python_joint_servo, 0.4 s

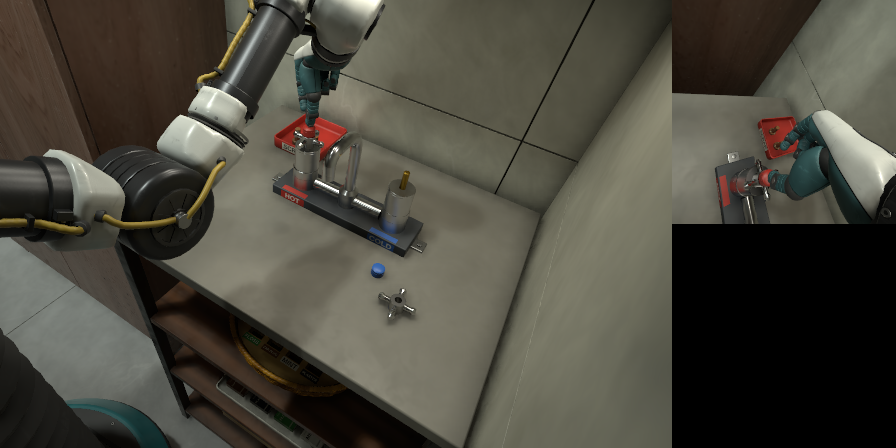R joints 52 15 78 37 -99 -34, 622 -269 154, 0 0 -100, 76 65 0, 19, tips 16 23 124, 15 70 125, 6 44 74, -10 40 66, -22 39 59. Torso joints 353. Base. Camera 73 -540 500, 68 23 -70, 43 -90 11
arm.servo_j([0.900, 0.256, 1.357, 0.650, -1.720, -0.601])
arm.gripper.move(0.019)
arm.move_thumb(0.016, 0.023, 0.124)
arm.move_index(0.015, 0.070, 0.125)
arm.move_middle(0.006, 0.044, 0.074)
arm.move_ring(-0.010, 0.040, 0.066)
arm.move_little(-0.022, 0.039, 0.059)
torso.move(0.353)
base.move(0.000, 0.000, 0.000)

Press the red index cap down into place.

arm.servo_j([0.875, 0.256, 1.334, 0.651, -1.680, -0.623])
arm.move_thumb(0.015, 0.023, 0.124)
arm.move_index(0.015, 0.071, 0.125)
arm.move_middle(0.007, 0.044, 0.074)
